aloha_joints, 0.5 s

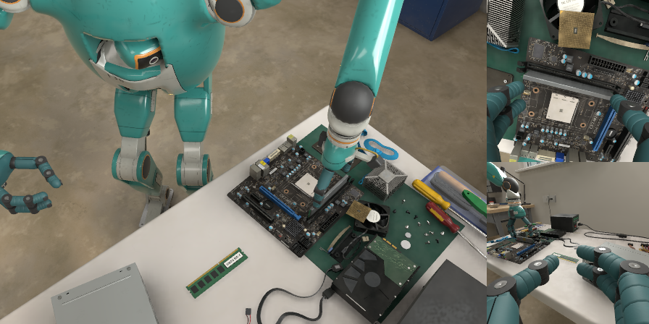R joints 57 59 -25 110 -55 35 -149, 527 -45 181, 23 97 -8, 97 -23 1, 20, tips 0 -19 145, 12 18 146, -12 18 147. L joints 32 129 -32 116 -63 51 -13, 379 471 64, 1 0 -100, 89 -46 1, 99, tips 0 58 146, 12 -57 147, -12 -57 147. Torso joints 353. Camera 930 336 835, -61 -5 -79, -9 100 0
[0.555, 2.243, -0.558, 2.023, -1.100, 0.892, -0.231, 0.78, 0.000, 0.058, 0.146, 0.012, -0.057, 0.147, -0.012, -0.057, 0.147, 0.993, 1.024, -0.436, 1.926, -0.965, 0.604, -2.597, 0.15, 0.000, -0.019, 0.145, 0.012, 0.018, 0.146, -0.012, 0.018, 0.147, 0.353]

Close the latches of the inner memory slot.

[0.578, 2.231, -0.565, 2.031, -1.122, 0.895, -0.360, 0.80, 0.000, 0.061, 0.145, 0.012, -0.060, 0.147, -0.012, -0.060, 0.147, 0.993, 1.024, -0.436, 1.927, -0.965, 0.604, -2.597, 0.16, 0.000, -0.019, 0.145, 0.012, 0.018, 0.146, -0.012, 0.018, 0.146, 0.353]
